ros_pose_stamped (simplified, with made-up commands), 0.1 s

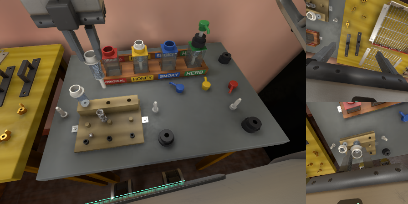R 396 72 1010, 0 0 -100, -6 -100 0, 26. L 412 372 1107, 0 0 -100, 0 100 0, 110. Base. Head -11 56. Camera 109 -14 1210, 55 -11 -83, -20 -98 0
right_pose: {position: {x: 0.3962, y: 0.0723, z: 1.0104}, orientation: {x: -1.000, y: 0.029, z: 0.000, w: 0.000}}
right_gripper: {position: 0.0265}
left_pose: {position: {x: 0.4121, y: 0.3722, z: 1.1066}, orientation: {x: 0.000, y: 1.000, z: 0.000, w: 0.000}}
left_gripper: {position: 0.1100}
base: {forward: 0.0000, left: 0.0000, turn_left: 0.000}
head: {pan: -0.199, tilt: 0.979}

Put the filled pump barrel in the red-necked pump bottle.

right_pose: {position: {x: 0.4355, y: 0.0665, z: 1.0440}, orientation: {x: -1.000, y: 0.029, z: -0.001, w: 0.000}}
right_gripper: {position: 0.0206}
left_pose: {position: {x: 0.4122, y: 0.3722, z: 1.1063}, orientation: {x: -0.001, y: 1.000, z: 0.000, w: 0.000}}
base: {forward: -0.0003, left: 0.0000, turn_left: 0.000}
